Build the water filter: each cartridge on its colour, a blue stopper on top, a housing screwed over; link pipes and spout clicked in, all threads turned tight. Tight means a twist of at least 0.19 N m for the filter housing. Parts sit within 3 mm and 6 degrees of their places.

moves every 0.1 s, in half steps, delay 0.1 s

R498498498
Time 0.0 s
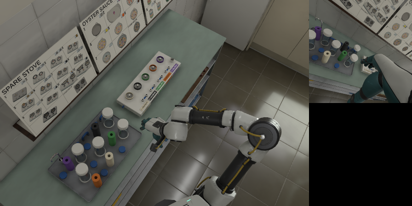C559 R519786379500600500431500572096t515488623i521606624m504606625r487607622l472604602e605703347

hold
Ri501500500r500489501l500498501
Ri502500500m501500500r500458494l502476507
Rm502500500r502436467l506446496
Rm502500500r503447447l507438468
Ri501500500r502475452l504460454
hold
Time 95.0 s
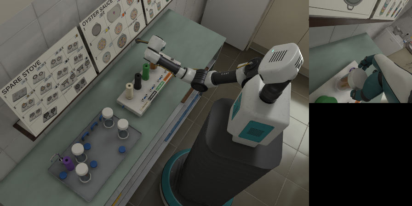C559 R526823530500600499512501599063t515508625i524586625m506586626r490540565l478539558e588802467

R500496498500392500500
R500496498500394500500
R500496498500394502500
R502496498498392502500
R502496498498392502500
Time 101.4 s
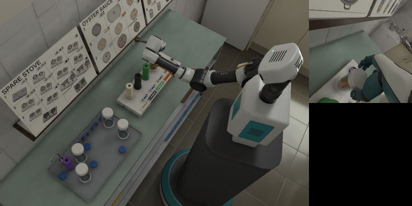C559 R526823529500600500520500598064t515507624i524586626m506586626r490541564l478539557e587801467

R502496498500392502500
R502496498500394502500l501500502
R502496498500392500500
R499496496500392500500
R499496496498394500500
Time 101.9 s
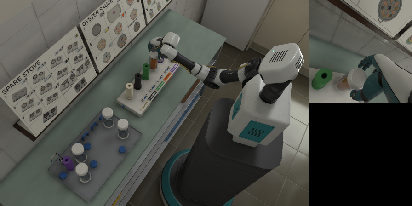C559 R526823530501600500434500575064t515507624i524586626m506586626r490541566l479539559e607807478

R502496498498394500500
R502496500498392502500
R502496500496394503500
R500496500496394501500
R500494498498392500500
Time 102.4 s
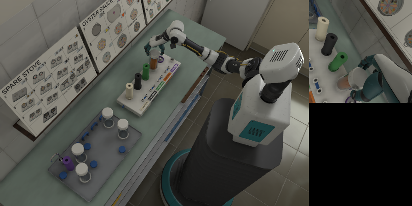C559 R526823530500600501400500493064t515507624i524586626m506586626r490541566l479539560e616797496

R500494498498396500500
R500494498498406500500
R500496498500416500500
R501494496500436500500
R503494493500464500500
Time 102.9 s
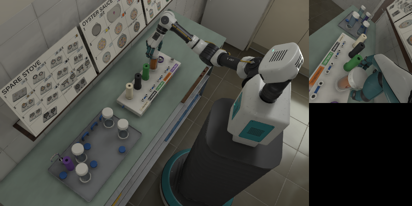C559 R525823530500600500439500421064t515507624i524586626m506586626r490541566l479539560e595783497

hold
hold
hold
Rt500506500i499495500m500494500
Rt500512500i499489500m500488500
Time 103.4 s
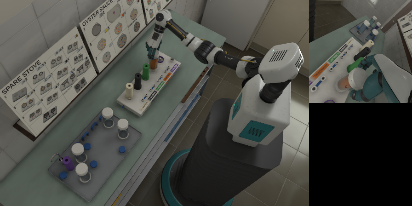C559 R526823530500600500452500412064t515507624i524586626m506586626r490541566l479539560e590779496

Ri500489500m500488500
Rt500499500i500501500m500499499
Rt501504499i500500499m500499498r500500499l500500499
Rt501510499i499498499m500497498r500500497l500500497
R504496497500504500500t501512499i499495500m500494499
